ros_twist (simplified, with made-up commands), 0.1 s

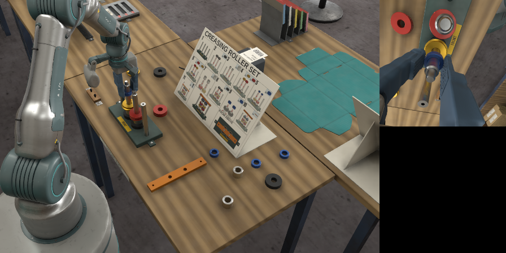R 489 294 141, -2 0 -100, -98 20 1, 32. Base. Camera -122 -680 1111, 49 50 -71, 72 -70 0

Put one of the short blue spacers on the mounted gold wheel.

twist: {linear: {x: -0.003, y: -0.001, z: -0.132}, angular: {x: 0.00, y: 0.00, z: 0.00}}
gripper: {position: 0.023}
cmd_vel: {linear: {x: 0.000, y: 0.000}, angular: {z: 0.00}}
